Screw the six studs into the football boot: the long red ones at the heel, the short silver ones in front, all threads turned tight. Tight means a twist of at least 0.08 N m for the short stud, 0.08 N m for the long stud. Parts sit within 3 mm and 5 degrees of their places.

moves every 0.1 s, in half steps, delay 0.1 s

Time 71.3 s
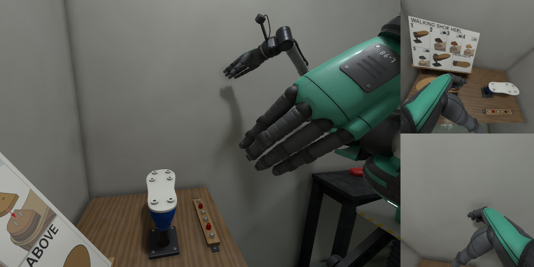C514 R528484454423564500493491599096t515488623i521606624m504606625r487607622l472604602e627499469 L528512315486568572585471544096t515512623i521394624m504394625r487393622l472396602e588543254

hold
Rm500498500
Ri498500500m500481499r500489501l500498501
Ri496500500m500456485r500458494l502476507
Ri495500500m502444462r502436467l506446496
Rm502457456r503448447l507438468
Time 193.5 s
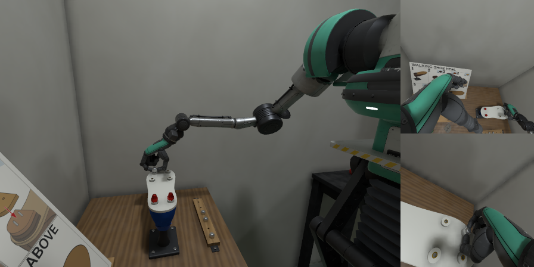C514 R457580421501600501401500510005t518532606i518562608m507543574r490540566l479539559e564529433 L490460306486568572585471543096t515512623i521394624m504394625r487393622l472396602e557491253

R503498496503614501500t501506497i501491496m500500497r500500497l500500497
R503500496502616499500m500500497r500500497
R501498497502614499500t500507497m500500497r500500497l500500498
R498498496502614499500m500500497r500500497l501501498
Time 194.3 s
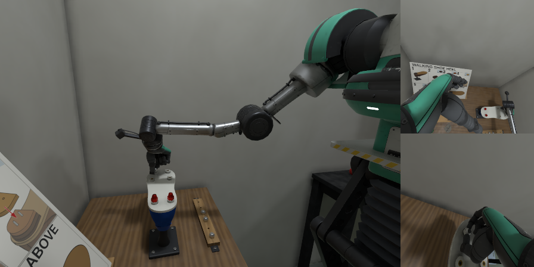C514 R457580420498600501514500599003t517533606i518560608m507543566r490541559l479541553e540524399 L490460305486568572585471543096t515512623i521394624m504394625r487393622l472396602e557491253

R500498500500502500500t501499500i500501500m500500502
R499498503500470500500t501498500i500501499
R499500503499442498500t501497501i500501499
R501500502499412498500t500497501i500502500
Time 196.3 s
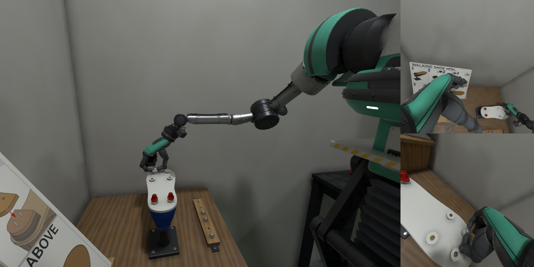C514 R457580421499600502406500467006t517531606i518562608m507543574r490540566l479539560e562525438 L490460306486568572585471543096t515512623i521394624m504394625r487393622l472396602e557491253

R504500500499582498500t501506498m500500497r500500497
R505500497500600500500i501491496m500500497r500500497l501501498
R505500497502610499500m500500497l501500498
R504500498502614499500m500500497r500500497l500500498
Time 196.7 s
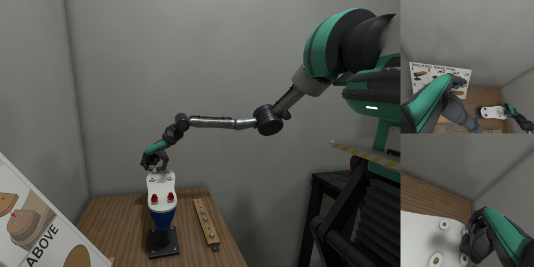C514 R457580421500600500402500522004t518533605i519561608m506543570r490540562l479540556e564530432 L490460306486568572585471543096t515512623i521394624m504394625r487393622l472396602e557491253

R503502496502616499500m500500497r500500497l500500498
R501502497502618499500
R501502497502618499500t500506497m500500497r500501497l500501498
R501500497502616499500
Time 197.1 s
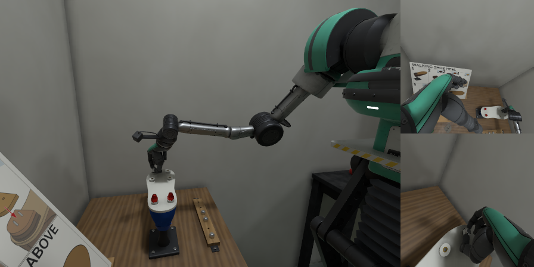C514 R457579420500600500452500588004t518532606i518560608m507543566r490540559l479540554e555533412 L490460305486568572585471543096t515512623i521394624m504394625r487393622l472396602e557491253

R498500496504598498500
R498500496504574498500t500505498i501493497m500501499r500501499l500500499
R499500498500542500500t501502499i501497499r499500500
R500500500499512498500t501499500i500500499m500500501r500500501l500500501
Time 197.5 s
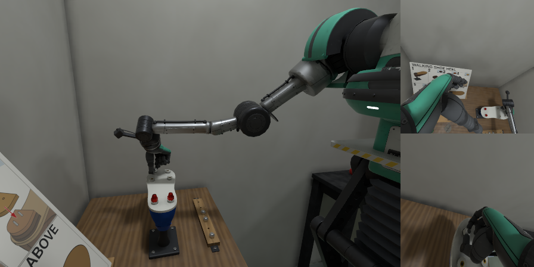C514 R457579420499600501522499598004t517532606i518560608m507544564r490541557l478541552e537520398 L490460306486568572585471543096t515512623i521394624m504394625r487393622l472396602e557491253

R498500501499480498500t501498500i500501500l500500501
R499500503500452500500t500497500i499502500
R502500504500422500500t500497500i500502500
R501500502500400500500t500495501i500504500e586568570
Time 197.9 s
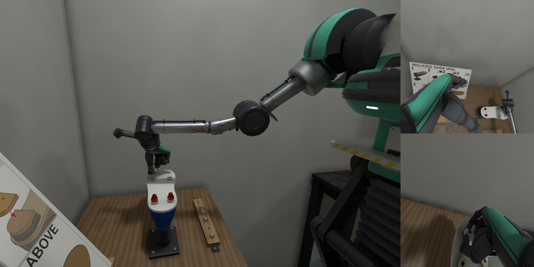C514 R457579420500600501511499599007t518531606i518562608m506544565r490541558l478541553e540524399 L490460306486568572585471543096t515512623i521394624m504394625r487393622l472396602e557491253

R501500502498390501500t500497500
R501500502498386501500t500499500
R499498503498386501500i500502500m500500504r500500502l500500502
R499500503498386501500t499501500m500500506l500500503e550486592
